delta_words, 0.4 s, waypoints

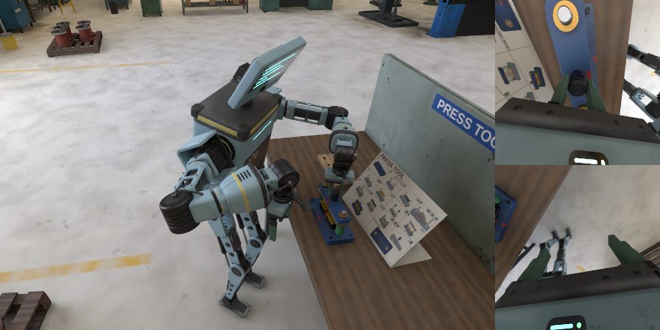R 105 773 711, 1 100 0, -46 1 -89, 110. L 377 918 1018, 0 100 -1, -97 0 24, 31. Base. Camera 1087, 0 60 80, 100 0 0

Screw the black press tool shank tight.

R right 0 tipaway 0 L away 1 cw 50 close 8 B500500500
